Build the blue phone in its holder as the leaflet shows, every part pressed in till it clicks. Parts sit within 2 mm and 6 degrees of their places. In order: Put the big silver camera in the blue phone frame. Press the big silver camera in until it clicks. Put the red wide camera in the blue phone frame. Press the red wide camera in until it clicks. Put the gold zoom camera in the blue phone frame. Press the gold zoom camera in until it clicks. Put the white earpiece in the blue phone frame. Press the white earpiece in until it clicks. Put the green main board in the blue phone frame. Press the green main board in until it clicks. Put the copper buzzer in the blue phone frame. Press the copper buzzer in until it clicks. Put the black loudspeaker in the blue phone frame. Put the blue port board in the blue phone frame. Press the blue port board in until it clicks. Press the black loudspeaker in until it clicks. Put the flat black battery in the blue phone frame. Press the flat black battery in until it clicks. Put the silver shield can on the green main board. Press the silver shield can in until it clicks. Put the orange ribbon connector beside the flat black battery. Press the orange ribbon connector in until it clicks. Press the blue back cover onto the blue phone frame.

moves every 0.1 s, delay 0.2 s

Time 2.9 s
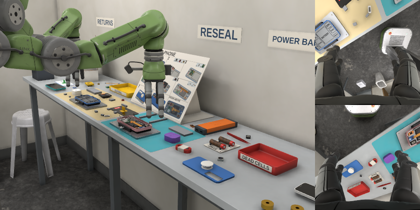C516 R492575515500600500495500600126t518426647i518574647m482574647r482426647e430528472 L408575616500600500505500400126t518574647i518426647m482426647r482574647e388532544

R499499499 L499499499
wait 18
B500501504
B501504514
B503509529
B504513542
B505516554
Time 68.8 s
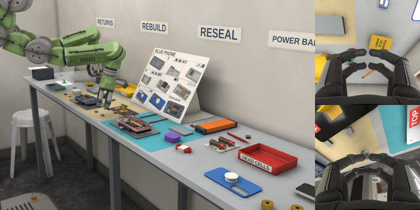C516 R434606616474597495518500402006t518489631i518511631m482506629r482494629e373542606 L403602760500600500443500582004t518510630i518490630m482490631r482510630e341548714

R487493541500493500500
R484496545501492500500
R480498545501492500500
R473499541501492501500
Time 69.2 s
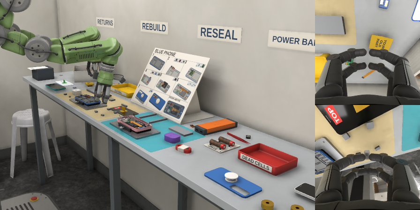C516 R428603633476597492529500404006t518489631i518511631m482506629r482494629e372541609 L403602760500600500443500582004t518510630i518490630m482490631r482510630e341548714

R467500537501492501500
R462500534501493500500
R461499533501493500500 L499499499
R462499533501492500500
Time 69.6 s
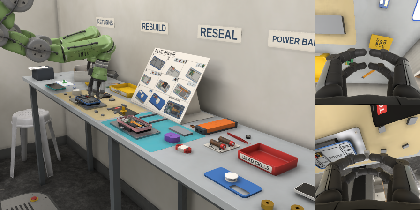C516 R417603648476597490539500408006t518489631i518511631m482506629r482494629e368543610 L403602760500600500443500582004t518510630i518490630m482490631r482510630e341548714

R464500534500491501500
R467500536500491501500
R471500536501491501500
R477501530501493501500
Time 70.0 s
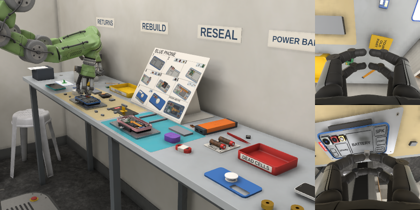C516 R401603663478597486550499414006t518489631i518511631m482506629r482494629e366544613 L403602760500600500443500582004t518510630i518490630m482490631r482510630e341548714

R483504522501495500500
R488508516
R492510511
R495506505
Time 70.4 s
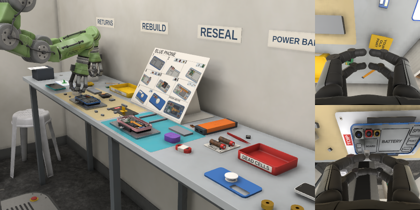C516 R392605676479597484559499419006t518489631i518511631m482506629r482494629e366546618 L403602760500600500443500582004t518510630i518490630m482490631r482510630e341548714

hold
R500500499
hold
hold
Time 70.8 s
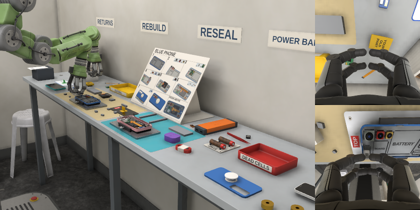C516 R391607677479597485558500419006t518489631i518511631m482506629r482494629e366547619 L403602760500600500443500582004t518510630i518490630m482490631r482510630e341548714

hold
hold
hold
R500499499
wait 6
R500503499
R500506500
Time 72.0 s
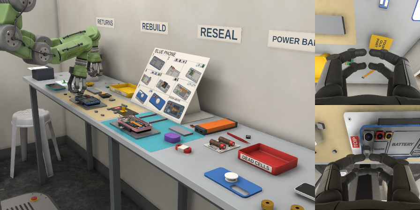C516 R391606677479597485558500419006t518489631i518511631m482506629r482494629e366547619 L403602760500600500443500582004t518510630i518490630m482490631r482510630e341548714

R500506500500500501500
R500505499
hold
Rt500505496i500492496m500495497r500505497
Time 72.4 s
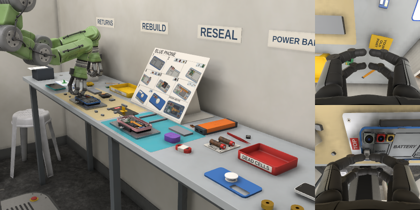C516 R391609677478596485558500419006t518489631i518511631m482506629r482494629e367548620 L403602760500600500443500582004t518510630i518490630m482490631r482510630e341548714

Rt500502499i500497499m500498499r500502499
Rt500499500i500501500m500501500r500499500
Rt500498500
Rt500497500i500503500m500502500r500498500
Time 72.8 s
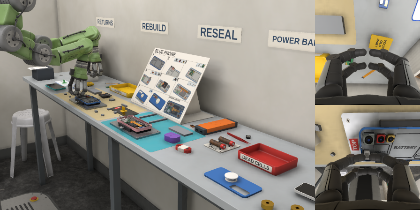C516 R391609677478596485558500419006t518488631i518511631m482506630r482493630e367548620 L403602760500600500443500582004t518510630i518490630m482490631r482510630e341548714

Rt500496500i500505500m500507500r500493500
Rt500498500i500503500
Rm500506501r500495501
hold
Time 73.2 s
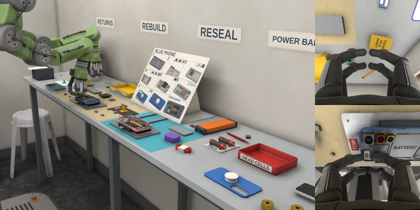C516 R392609677478596485558500419014t518485631i518515631m482512630r482488630e367548620 L403602760500600500443500582004t518510630i518490630m482490631r482510630e341548714

hold
Ri500500499r500499500
R499497499500500499500
R499494499
R498495499501500499500
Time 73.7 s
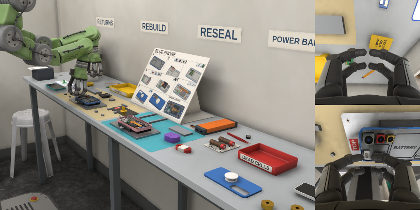C516 R391609677479597485558500419014t518485631i518515631m482515630r482485630e367548619 L403602760500600500443500582004t518510630i518490630m482490631r482510630e341548714

R496497498501500499500t500504499i500497500m500497500r500503500
R497498498t500506499i500495500m500495500r500505500
Rt500505500m500495500
R500500499t500504500i500495500m500495500r500505500
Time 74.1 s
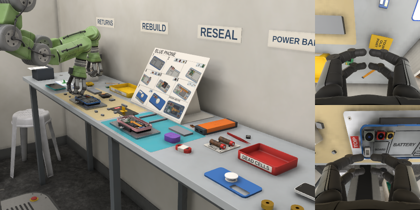C516 R391607677480597486558500419008t518488630i518512630m482513631r482487630e366548618 L403602760500600500443500582004t518510630i518490630m482490631r482510630e341548714

R500501499t500503500i500495500m500495500r500505500
R499502499t500503500i500495500m500495500r500505500
R499503499t500504500i500496500m500496500r500504500
R499504499t500500499i500498499m500498499r500502499
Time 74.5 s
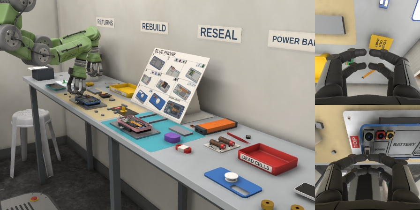C516 R391608677480597486558500419000t518492631i518507631m482507631r482493631e366548618 L403602760500600500443500582004t518510630i518490630m482490631r482510630e341548714

R500507499t500502498i500496497m500496497r500504497
R500510499m500495497
R499513499t500504498i500494497m500493496r500507496
R500516499t500505499i500491497m500491495r500509495
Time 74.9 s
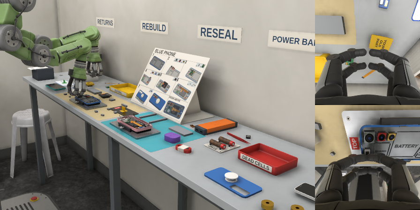C516 R391610677480597486558500419000t518494629i518506629m482506631r482494630e366549618 L403602760500600500443500582004t518510630i518490630m482490631r482510630e341548714

R500518498i500491498
R500518498
R500516498
R500511497t500501502i500494501m500494497r500506497
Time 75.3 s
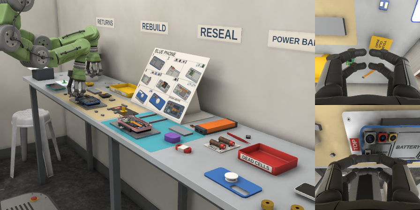C516 R391611677483598488558501418000t518495626i518507626m482506630r482494630e365550618 L402601759501600501443500582004t518510630i518490630m482490631r482510630e341548714

R500504497t500498503i500499503m500500499r500500499
R500498498t500496504i500503504m500504500r500496500
R500491498t500496503i500504504m500504500
R499483498t500496503i500504503
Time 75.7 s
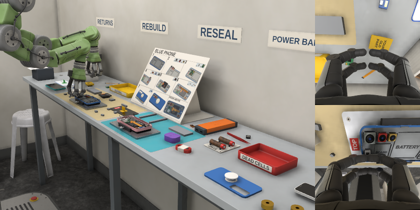C516 R391610677481597487558500419000t518493628i518506628m482507630r482493630e366550618 L403602760500600500443500582004t518510630i518490630m482490631r482510630e341548714

R498479498t500498501i500502501
R498483498
R499488499
R500494500
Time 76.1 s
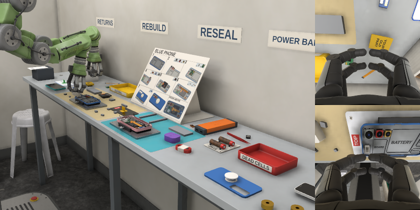C516 R391602677480597486558500419004t518490631i518510631m482510631r482490630e366546618 L403602760500600500443500582004t518510630i518490630m482490631r482510630e341548714

R500498499
hold
hold
hold
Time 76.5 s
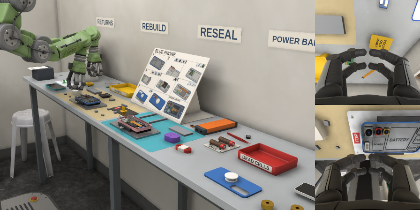C516 R391601677480597486558500419004t518490631i518510631m482510631r482490630e366545618 L403602760500600500443500582004t518510630i518490630m482490631r482510630e341548714

R508493492501505499500 L502499499500492499500t500506500i500494500m500494500r500506500
R518487483501510498500 L505499500501483499500t500511501i500488500m500488500r500512500
R526485476501513498500 L507498500502475498500t500515500i500484500m500484500r500516500
R531486472501516497500 L508499500502470498500t500514501i500485500m500485500r500515500
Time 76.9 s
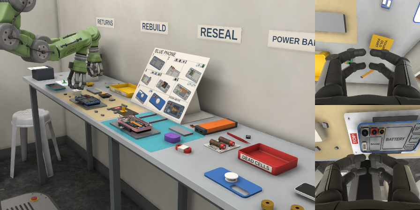C516 R394599674480597488552500415004t518490631i518510631m482510631r482490630e366544616 L404602760501600501433500575016t518516631i518485630m482485631r482515630e342547714

R537490469501519496500 L509499500503468498500t500509501
R542494467501521496500 L509498500503467498500
R545498467501521496500 L509499499503467499500t500501500
R546500469500520496500 L508499499503467499500t500500499
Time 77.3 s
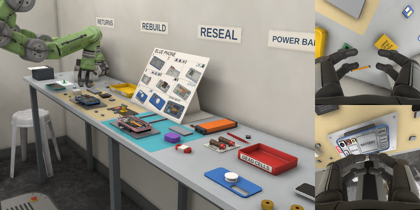C516 R410594661482598496527501404004t518490631i518510631m482510631r482490630e366543611 L408601760502600505407500536044t518530632i518471630m482471631r482529631e343545713

R548500471500520495500 L509499498504467499500
R547500471499520495500 L508499497504467500500
R545499467499520495500 L508500496503468501500
R541499462499521495500 L510501496503471500500
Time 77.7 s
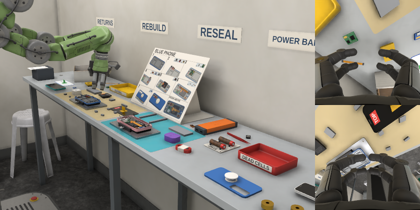C516 R430594648487599501497500400004t518490631i518510631m482510631r482490630e372544611 L412601760499599511401500488044t518530631i518470630m482470631r482530631e347542713

R537500457499522495500 L514508496502480500500
R533500455498523495500 L517514496501489500500
R531500456498523495500 L517516497
R530499459497522495500 L514514498
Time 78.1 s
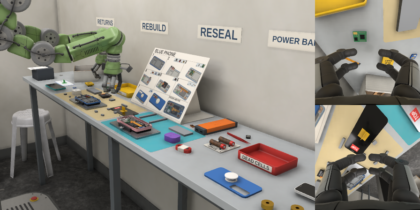C516 R447594630494600503465500406004t518490631i518510631m482510631r482490630e378546608 L418605759494599512409500458044t518530631i518470630m482470631r482530631e354538713

R524499467497517496500 L508508498
R516499477498512497500
R507499488499507498500
hold
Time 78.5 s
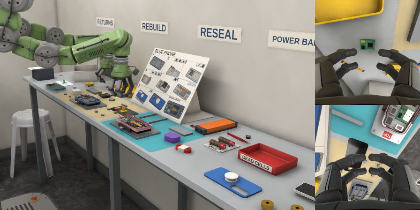C516 R458595615499600501441500419004t518490631i518510631m482510631r482490630e383547606 L423609758494599513410500457044t518530631i518470630m482470631r482530631e358536714

hold
R499499501
hold
hold
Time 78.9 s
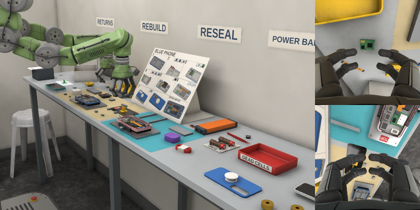C516 R458594615500600500440500420004t518490631i518510631m482510631r482490630e383547606 L422609758494599513410500457044t518530631i518470630m482470631r482530631e358536714

hold
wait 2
R498499501
hold
hold
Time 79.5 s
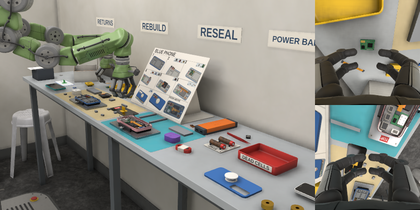C516 R458594615500600500440500420004t518490631i518510631m482510631r482490630e383547606 L422609758494599513410500457044t518530631i518470630m482470631r482530631e358536714

hold
L499508500500499500500
L499516501
L499517501
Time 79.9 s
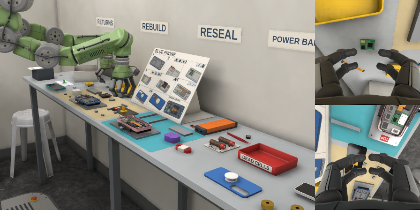C516 R458594615500600500440500420004t518490631i518510631m482510631r482490630e383547606 L422610758494599513410500457044t518530631i518470630m482470631r482530631e358536714

L499512500500500500500
L499506499
L498502499
hold
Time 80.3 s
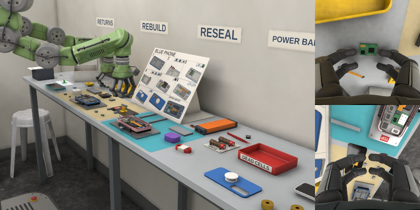C516 R458595615500600500440500420004t518490631i518510631m482510631r482490630e383547606 L423616758493599512410500456044t518530631i518470630m482470631r482530631e360536715

Lt500496500i500503500m500503500r500497500
Lt500494500i500505500m500505500r500495500
Lm500505500r500495500
Lt500497500i500505500m500505500r500495500
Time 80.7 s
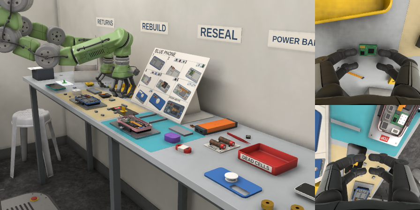C516 R458594615500600500440500420004t518490631i518510631m482510631r482490630e383547606 L422616758494599512410500456038t518527631i518472630m482473631r482528631e360537715

Lt500498500i500505500m500505500r500495500
Lt500498500m500503500
Lt500501499i500502499m500502499r500499499
Lt500499498i500505498m500504498r500497498
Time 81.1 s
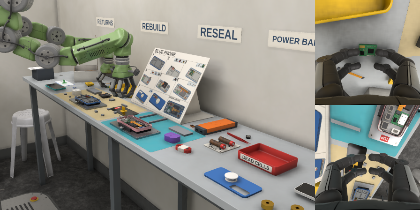C516 R458594615500600500440500420004t518490631i518510631m482510631r482490630e383547606 L423616758494599512410500456032t518524631i518476631m482478631r482522630e360537715

Lr500497498
L499496500t500495498i500507498m500506498r500494498
L499491500t500494499i500508498m500505499r500494499
L499487499t500493498i500509497m500505499r500494499
